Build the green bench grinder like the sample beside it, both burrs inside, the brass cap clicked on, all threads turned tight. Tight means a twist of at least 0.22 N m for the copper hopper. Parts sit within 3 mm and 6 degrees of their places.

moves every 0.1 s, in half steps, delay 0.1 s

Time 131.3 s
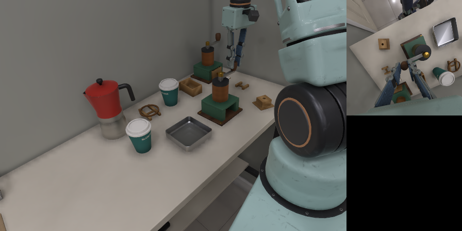C537 R550591449496600496415494447024e546484373

hold
R500500500500500500500
hold
hold
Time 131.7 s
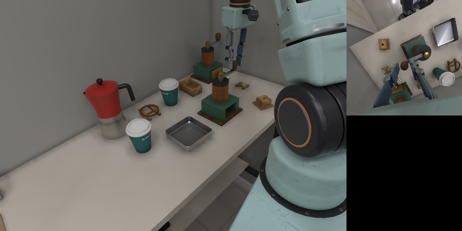C537 R550591449496600495415494447039e546484373

hold
R500478500500500500505
R499456502
R494448506
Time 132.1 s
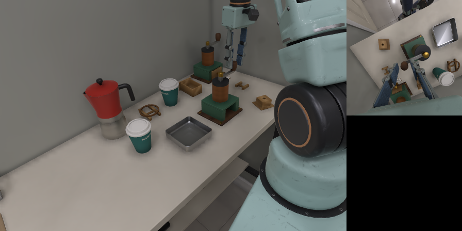C537 R550588449496600496415494447042e546483372

R483452514502500501500
R463458533504498501500
R443468552506498502500
R425494569506498502500
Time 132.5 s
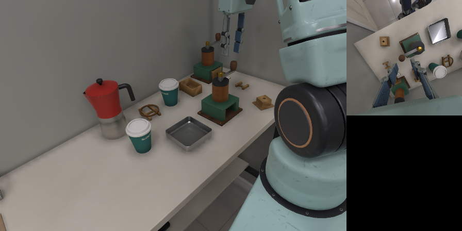C537 R544578454495600498416495446044e544484373

R414520578508496502500
R411542580510496503500
R414554576510498503500
R419562574510498503500
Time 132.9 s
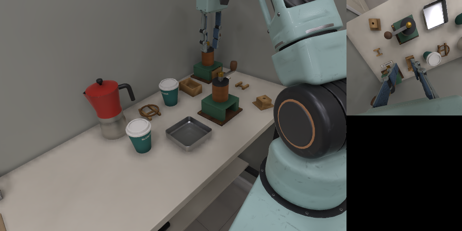C537 R526583471494600503417496444044e537496385

R419570574511496503500
R424576571511496503500
R430580565511498503500
R444584552510498503500
